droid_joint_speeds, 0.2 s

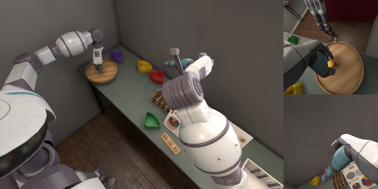R joints 73 38 -35 133 43 -93 113, 610 -45 586, 41 74 -54, 88 -48 1, 119, tips 21 -14 152, 30 130 154, 6 130 154. L joints 44 68 -35 82 88 -100 -122, 549 624 123, 19 25 -95, 59 75 31, 37, tips 21 -29 153, 34 -87 155, 9 -87 154. Torso joints 561. Base. Camera 173 -271 1024, 39 42 -82, 73 -68 -1

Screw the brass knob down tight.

[0.00, 0.00, 0.00, 0.00, 0.00, 0.00, 0.00, 0.00, 0.000, 0.000, 0.000, 0.000, 0.000, 0.000, 0.000, 0.000, 0.000, -0.30, 0.11, 0.29, 0.04, 0.22, 0.66, 1.89, 0.69, 0.000, 0.000, 0.000, 0.000, 0.000, 0.000, 0.000, 0.000, 0.000, 0.000, 0.000, 0.000, 0.00]
